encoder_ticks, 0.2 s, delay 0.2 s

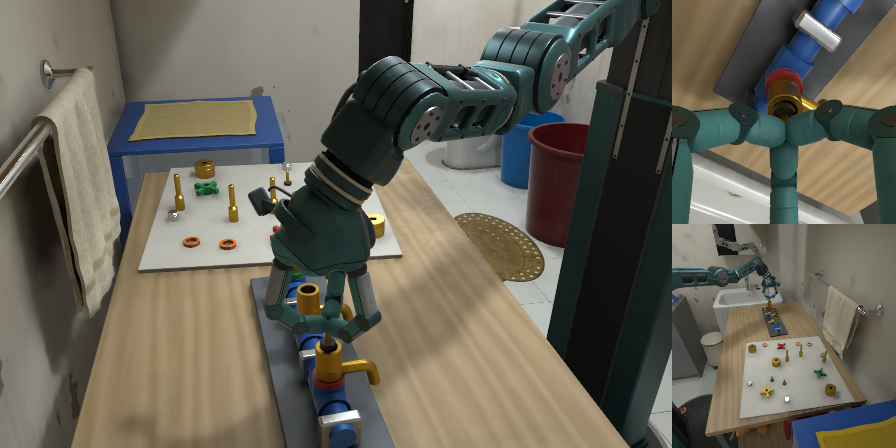R joints -18 71 30 -21 -69 -145, 710 172 120, -3 0 -100, -97 25 3, 1, tips 0 -8 135, 8 5 136, -8 5 136. Torso joints 617. Base. Camera 968 602 504, -47 -75 -46, -85 53 0
1838,2859,2393,1804,1259,394,1,0,-8,135,8,5,136,-8,5,136,617,0,0,2048

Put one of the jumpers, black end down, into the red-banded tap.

1838,2855,2390,1803,1266,397,0,0,-1,130,-3,-2,126,3,-2,126,617,0,0,2048
